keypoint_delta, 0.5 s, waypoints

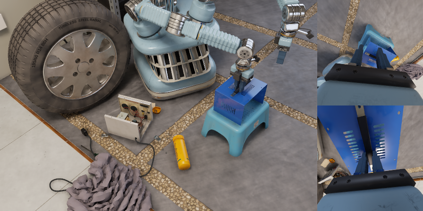R 327 1033 1132, -1 100 -1, 72 0 -70, 17. L 503 888 1162, 0 100 0, -43 0 -90, 40. Camera 1356, -4 71 71, 100 6 0

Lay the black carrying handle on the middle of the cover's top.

R499500501483501516519501482 L500500500
